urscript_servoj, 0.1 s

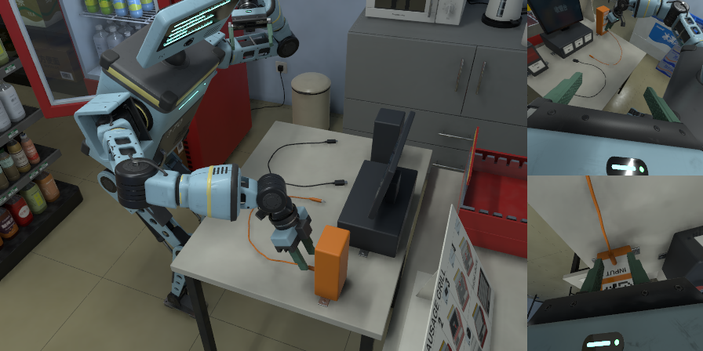R joints 134 47 -109 73 -89 62 -150, 691 -378 72, 40 0 -92, 4 100 2, 42. L joints 101 52 -1 141 -66 90 30, 308 177 340, 40 -76 -50, -88 -47 0, 110. Torso joints 358. Base. Camera 953 -1097 979, -35 69 -64, 91 40 -6
servoj([2.3444, 0.8209, -1.9083, 1.2800, -1.5514, 1.0906, -2.6235]) # right
rq_move(157) # right
servoj([1.7612, 0.9072, -0.0240, 2.4677, -1.1451, 1.5625, 0.5192]) # left
rq_move(0) # left
set_torso([0.358])
set_base([0.000, 0.000, 0.0000])

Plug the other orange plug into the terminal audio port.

servoj([2.4081, 0.8360, -1.9179, 1.4417, -1.5865, 1.1334, -2.4867]) # right
servoj([1.7596, 0.9073, -0.0235, 2.4673, -1.1456, 1.5627, 0.5180]) # left
